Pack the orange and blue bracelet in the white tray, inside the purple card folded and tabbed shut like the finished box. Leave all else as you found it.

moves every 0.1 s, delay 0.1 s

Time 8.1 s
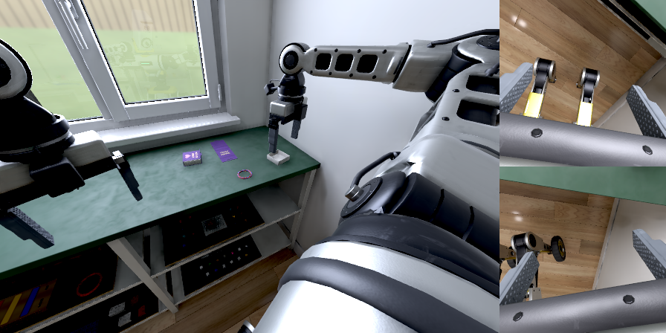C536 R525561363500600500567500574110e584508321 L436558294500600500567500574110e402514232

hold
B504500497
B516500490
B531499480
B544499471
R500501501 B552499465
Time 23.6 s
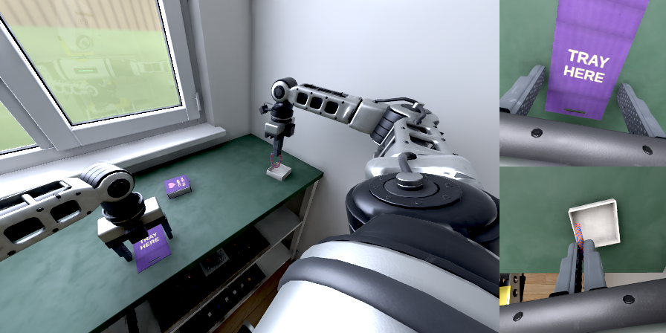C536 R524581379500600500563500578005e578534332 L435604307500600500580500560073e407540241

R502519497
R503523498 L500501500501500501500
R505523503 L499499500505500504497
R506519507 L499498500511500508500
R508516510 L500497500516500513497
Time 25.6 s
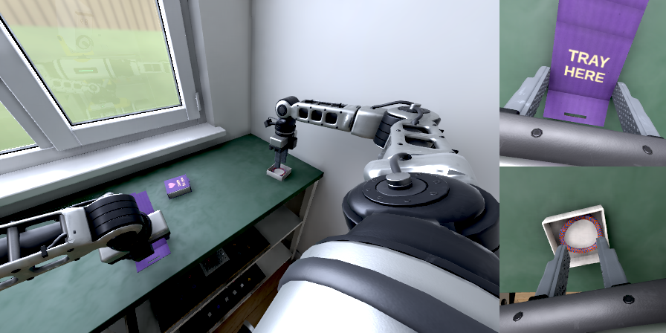C536 R528593383500600500564500577055e579535331 L435603307483596523580500560073e403535237

R498496497500500500539 L501503500480500485500
L501503500485500488500
L501502499492500494500
L501501499497500498515
R500500500
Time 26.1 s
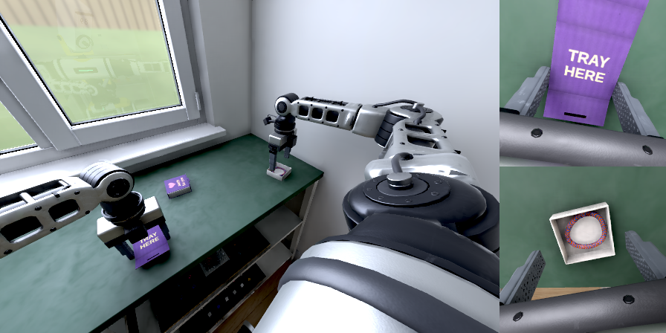C536 R528592382500600500564500577094e579535331 L435604307500600500580500560084e407538241

hold
hold
L499499501
L497497503
L495494507
L490492513
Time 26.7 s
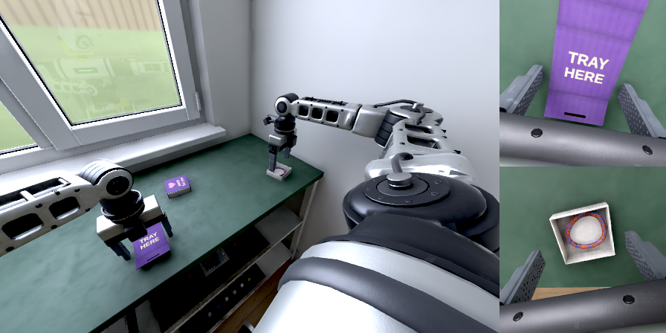C536 R528592382500600500564500577094e579535331 L434603308500600500580500560088e407538242

L485491520
L483492524
L482493525
L485495520
L490497513
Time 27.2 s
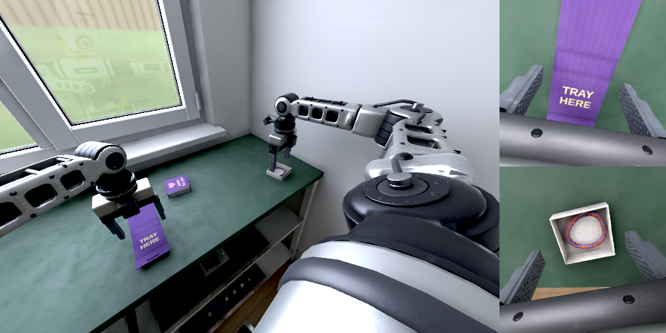C536 R528592382500600500564500577094e579535331 L426599320500600499580500560088e415537249

L495499507
hold
hold
hold
L500507500
L500514500e501504499
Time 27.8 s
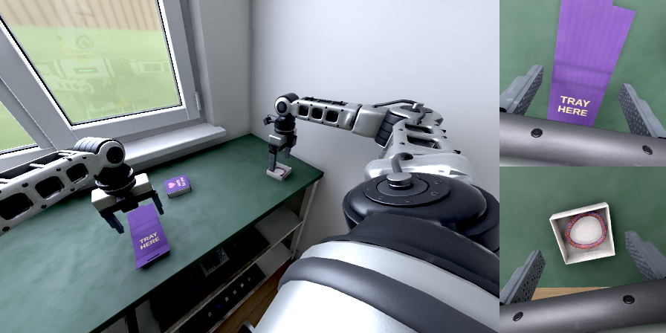C536 R528592382500600500564500577094e579535331 L424599322500600500580500560088e417538250

L500515500
L500510500
L500505500
R500501500 L500502500501500500483
R500505500
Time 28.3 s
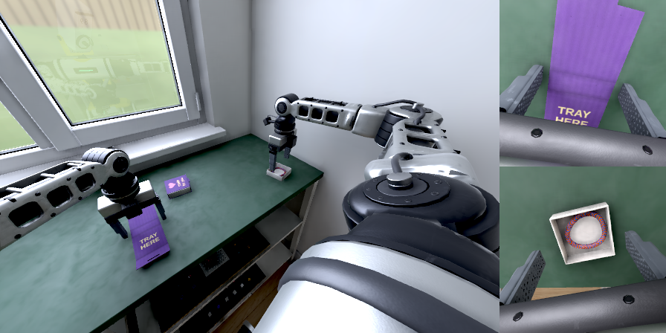C536 R528592382500600500564500577094e579535331 L424605322500600500580500560088e418540250

R500511500
R500519500 L501501500499500500497
R500523500 L500501500500500501500
R500519500 L500499500505500504496
R500512500500500500476 L500498500511500508500
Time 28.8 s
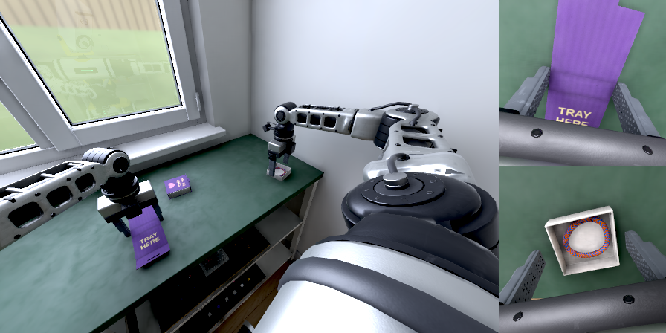C536 R528599382500600500564500577094e579536331 L424605322499600500580500560073e417540250

R500506500 L499497500517500512500
L500496500520500515500e477486480
Re501500500 L501496499522500517500
L501497498523500517500
L501497498523501517500
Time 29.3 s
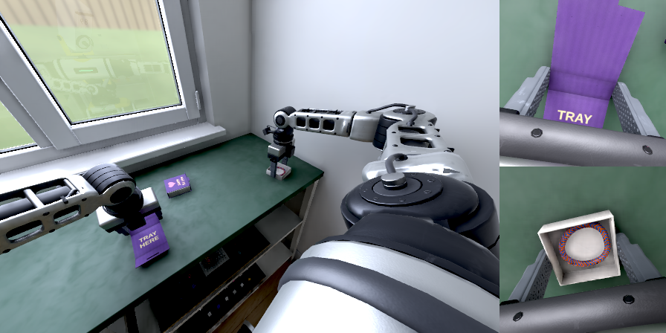C536 R528602382500600500564500577072e578536331 L424602321476592532580501560073e407533241

R500500499 L502497499522500516500
R498495498 L502497499519500514500
R495489496 L502498499515500511500
R489483492
R482480486500501500500 L500500501500500500500
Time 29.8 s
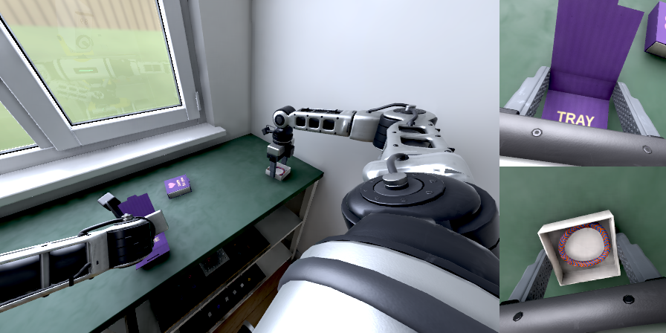C536 R526599380500600500564500577072e578536331 L425601320454563563581500559073e405536239

R471486477500502500500 L498502501491500494500
R462493469500504500500 L497503502483500488500
R458497466500504500500 L498503502479500485500
R457498466499504500500e481507512 L499503501480500485515
R457498465499504500500e476507513 L501502501488500490500
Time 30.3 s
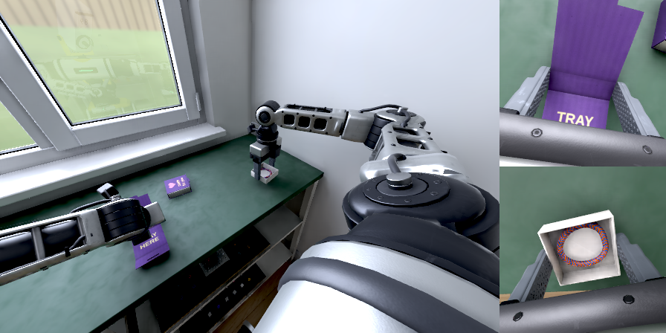C536 R510594368500600501567499574072e574538334 L424602321464581547580501559073e405533240

R457497465500505500500e473510513 L501500500
R457498465500505500500e468511513 L504497495e500494498
R456497465500504500500 L508494488
R457497465499504500500 L516492478
R457498465499504501500 L523492469
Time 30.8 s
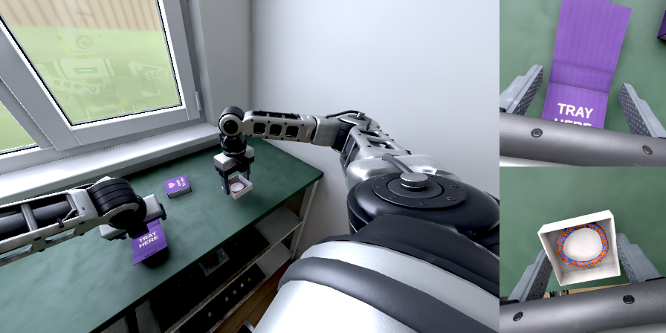C536 R486593348500600501573499568072e557543341 L426601319472588538580500559088e405531240

R458498465500504501500 L527494464e494490492
R458498466500504500500e453507504 L529496461
R460499468500504500500 L530497460
R463499470500503500500 L529497460
R465500471500502500500 L529498460
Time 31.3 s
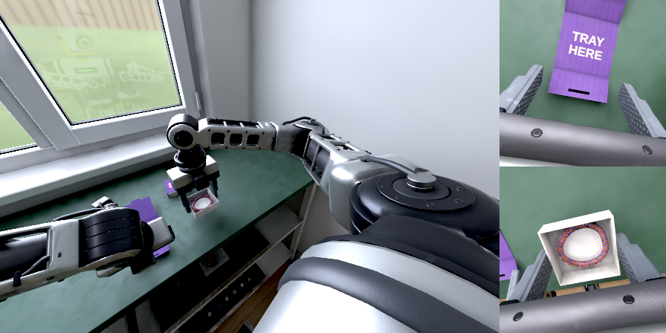C536 R461591328500600500578499562072e528549344 L443597297472588538581500559088e402526236

R465500472500502501500 L528498462
R466501473 L522498471e505498506
R468503474499501500500 L515499481
R471506477 L507500490
R475509480
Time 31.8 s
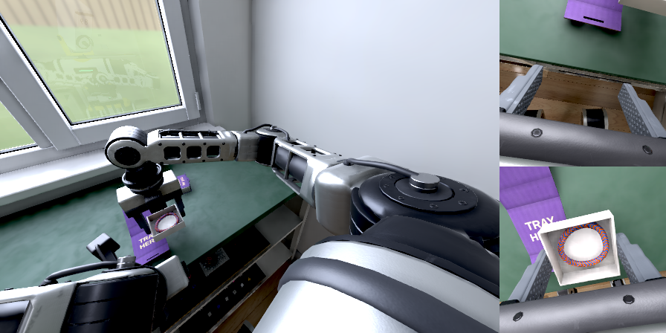C536 R442592313501600500580500560072e506551338 L454596281472588538580500559088e404526239

R482509485
R489507491
R494503496
R498501498500500501500
hold
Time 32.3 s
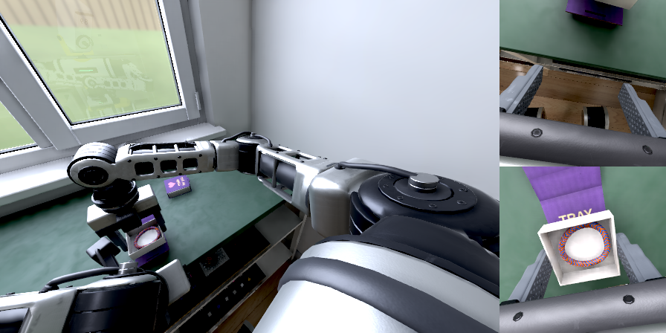C536 R435595307500600500580500560072e501553335 L454596281472588538580500559088e404526239

hold
R499502503
R497504505
R494508508e498498499
R493510509
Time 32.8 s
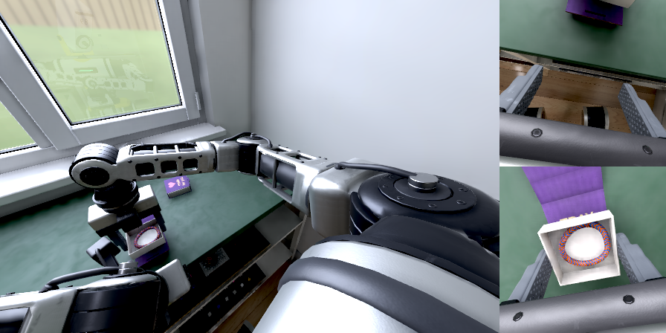C536 R434597308500600500580500560072e500553335 L454596281472588538580500559088e404526239

R495510507500499500500 L501500500
R497510503
R498508501
R500505500
hold
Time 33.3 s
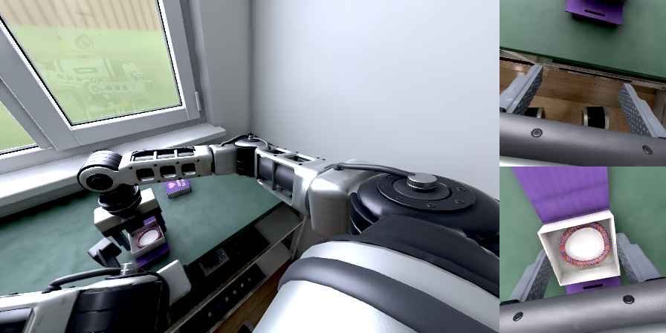C536 R432602311500600500580500560072e500554334 L455597281472588538580500559088e404527239

R500501500500500500516
hold
hold
hold
R500498500 L499500501500500500460
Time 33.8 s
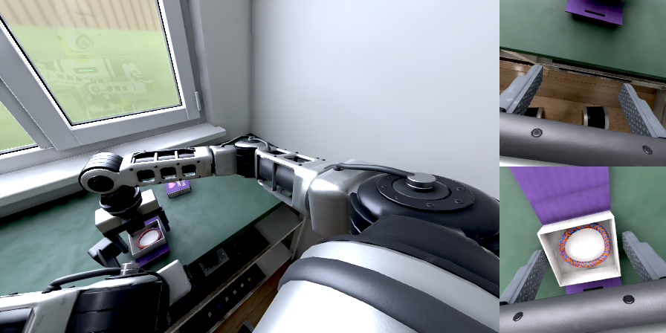C536 R432602311500600500580500560088e500554334 L455597281472588538580500559088e404527239

R500492500 L497500504500500500460
R499484503501500501500 L494500508500500500460
R491479512504500503500 L489499515500500500486
R482479523507500505500 L485499520
R472484536511500508500 L483500522
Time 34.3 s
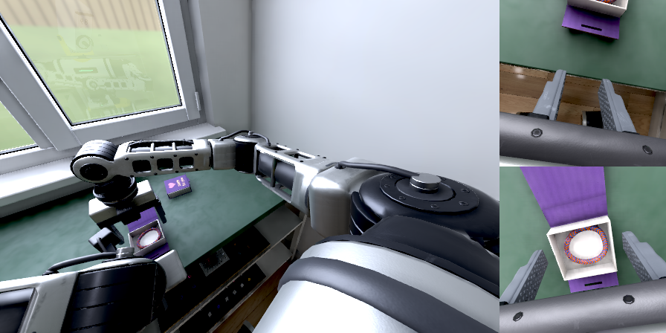C536 R429595315497600504580500560088e499551334 L451596286472588538580500559039e403526238

R466491545513500510460 L484500522500499500500
R464495547514500511460e491490497 L484499522
R466499545514500511460e492492497 L484500522
R475509533512500509486 L484501521
R484519521509500506500 L486503518e501500501
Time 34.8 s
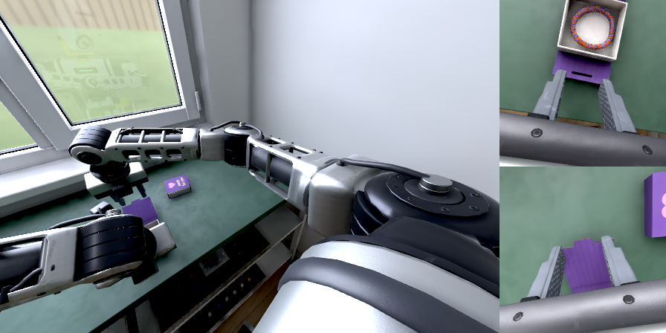C536 R411593339478593529580500560038e494546333 L441596299471588537580500560039e402527236

R491521511505500504500 L490506513
R496516505503500503500 L494507508
R499509501 L498506504
R500503500 L500505501
hold
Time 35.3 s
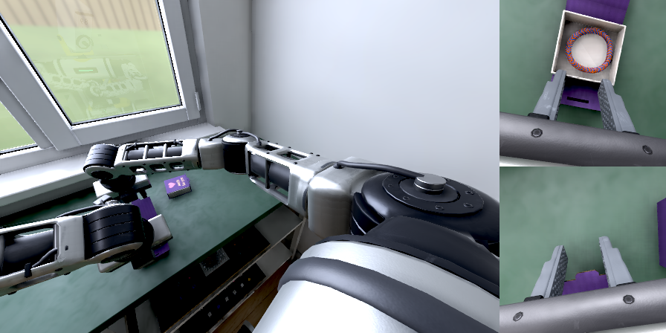C536 R408600342474590534580500560038e494549332 L438599303471588538580500560039e402528237

hold
R502501498
R505500495499499499500
R506495493498499498500
R506488492496500497500
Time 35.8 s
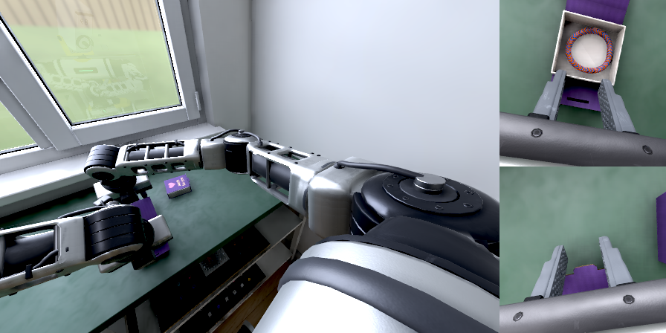C536 R410599341475591533579500561038e495550332 L438599303471588538580500560039e402528237

R509481488494500495500
R513478483491500493500
R518481477488500491500
R522485472486500489500
R525489468484500487500
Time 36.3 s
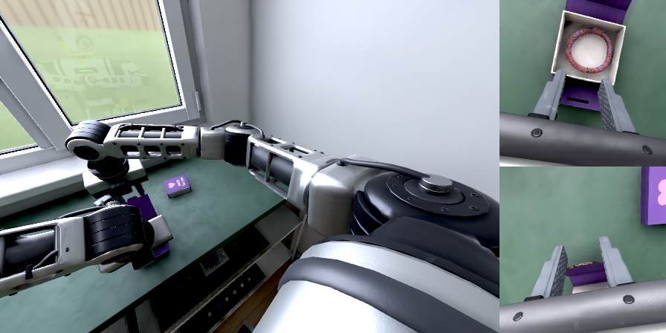C536 R418588330488598515580500561038e495545333 L438599303471588538580500560039e402528237

R525493466483500487500e498499499
R522499470484500487500e498501498
R518504477485500488500e498502498
R514508482486500490500e498500499
R511510485489500492500e499502499
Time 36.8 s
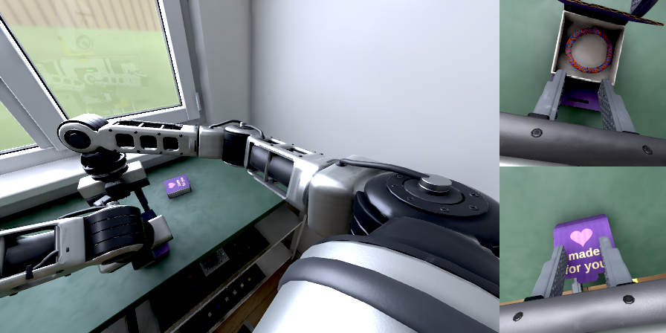C536 R429588315511598486580500561038e494545333 L438599303471588538580500560039e402528237

R509511488491500493500e499501499
R508513490493500494500e500499500 L500503500
R505511493495500496500
R503509496496500497500
R502507497
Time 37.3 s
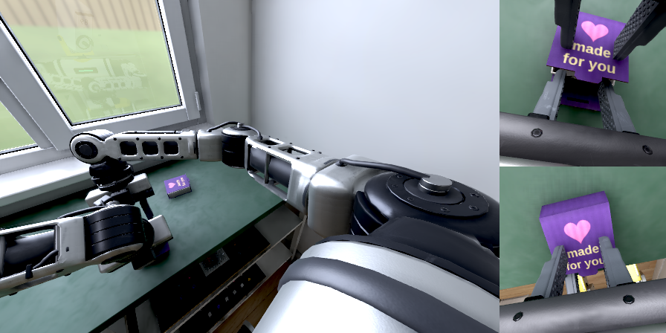C536 R433593310519595475580500561038e494546333 L438599303471588538580500560039e402528237

R501504499499500499500 L500503499
R501502500 L502500497
R500502500 L504498493
R500503500 L508498489
R500505500 L512499484499500499500
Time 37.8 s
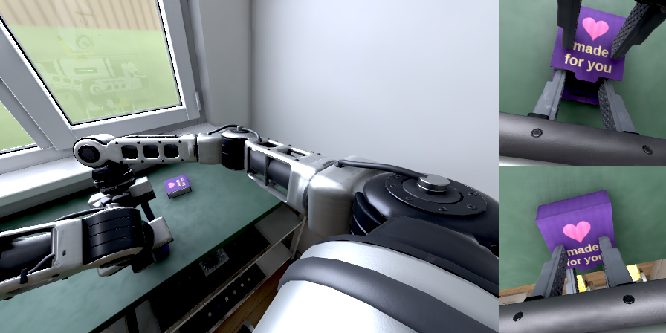C536 R433595310521594473580500561038e494547332 L440598300471588538580500560039e402528236

R500506500 L514503483497500497500
R500505500 L512507484493500495500
R500503500 L507511491490500493500e500505500
L502513497489500492500e500506500
L500509500493500494500e499504500
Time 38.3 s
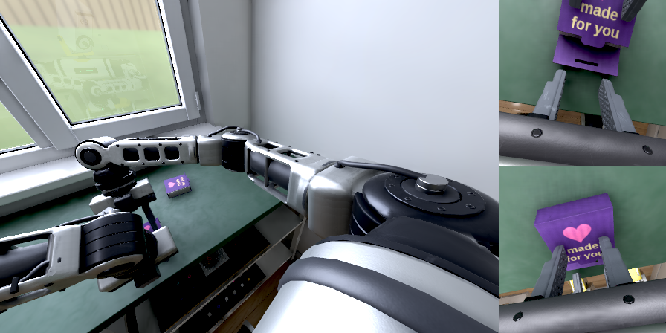C536 R433596310521594473580500561038e494548332 L445601294481595525580500560039e402529236

hold
hold
hold
R501502499 L499500502
R501503499 L497500504
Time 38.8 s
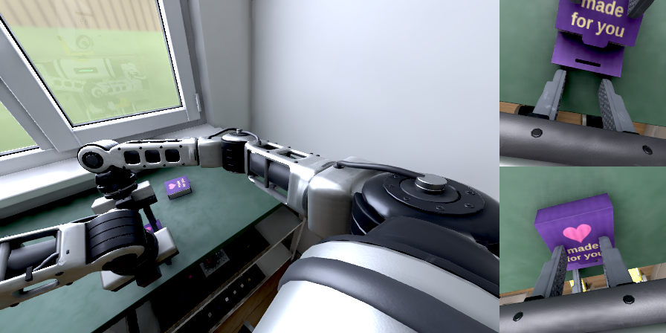C536 R433598310521594473580500561038e494549332 L445605295483596523580500560039e402532236

R502503498 L497500504
R502503498 L498499504
R502502498 L498497504503500503500
R501501499 L497494504506500505500
R501500499 L495493505508500506500
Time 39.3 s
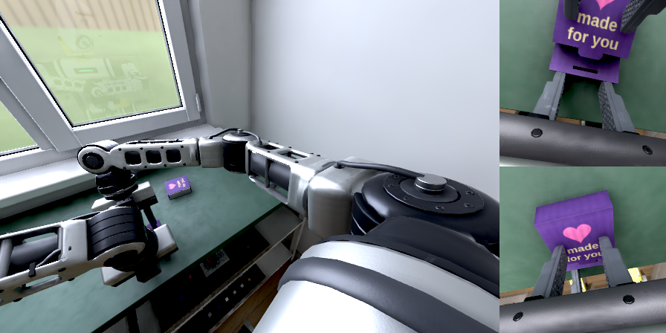C536 R434598309520594473580500561038e494549332 L443603297479594528580500560039e402531237

L494492507509500506500
L493494509507500505500
L494496508504500504500
L496498505502500502500
hold
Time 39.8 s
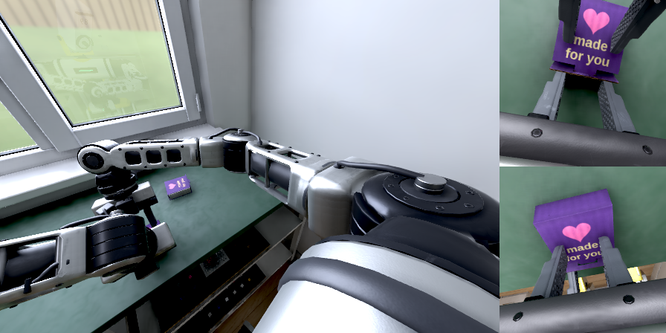C536 R434598309521594473580500561038e494549332 L440601300472588537580500560039e402530237

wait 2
R500502500 L500501501
R500503500 L499501501
L499501501
R500504500 L498500502
L497500504
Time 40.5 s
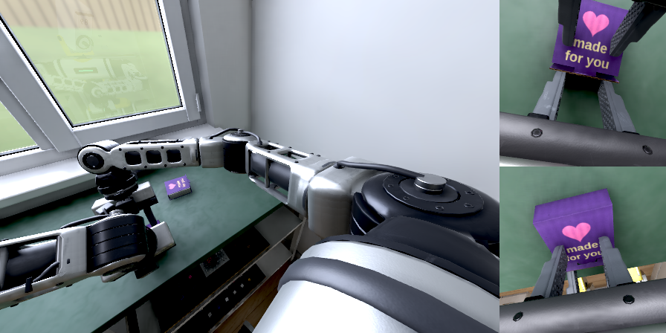C536 R434598309521594473580500561038e494549332 L440601301472589537580500560039e402530237

L496500505
L496500505
L496500505
hold
R501504499
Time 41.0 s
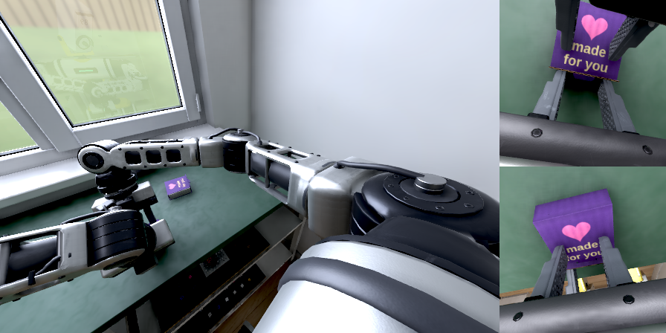C536 R434598309520594474580500560038e494549332 L439601302472589537580500560039e402530237

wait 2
R501500499 L500499499499499499500
R500496500500500500500 L503496495497499498500
R497488505503500503500 L508489486495500496500e499489497
R496480511507500506500 L511482479494500495540
R502475516510500507500 L510473474495500496540
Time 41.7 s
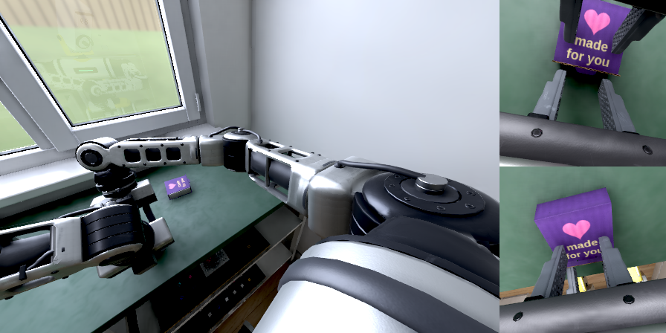C536 R433594311517596477580500561038e495546333 L441597298476592532580500561041e401526235

R509472521511500508540 L508467472497500498540
R515471523511500509540 L506472477498500499531
R517471522510500508540e529482515 L504482484
R514477517508500506539 L502491492
R510485511506500504500
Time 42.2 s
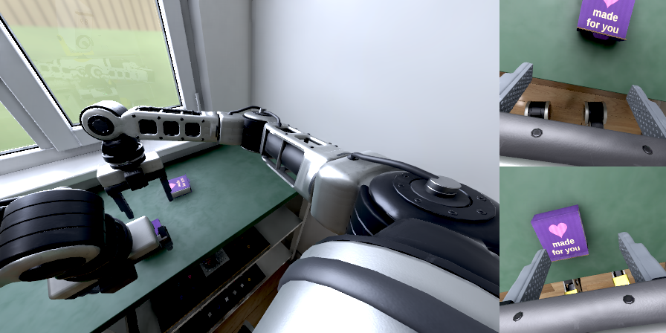C536 R439579322502600496580501560094e508538341 L445584286479594528580500561110e398519230

R505493506
hold
hold
hold
hold
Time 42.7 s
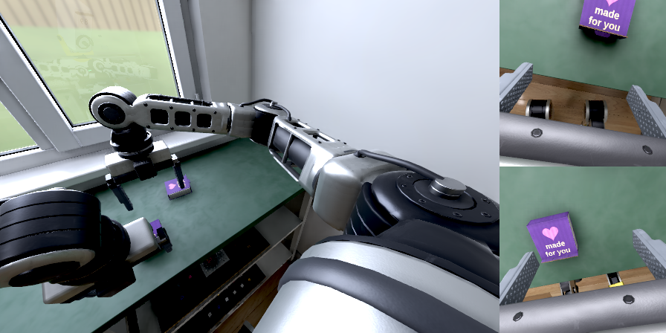C536 R441577324500600500580500561110e510537341 L445584286479594528579500561110e399519230

hold
hold
hold
hold
hold
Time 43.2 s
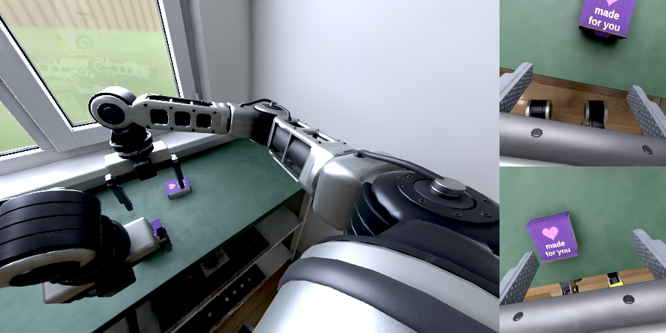C536 R441577324500600500580500561110e510537341 L445584286479594528579500561110e399519230

done
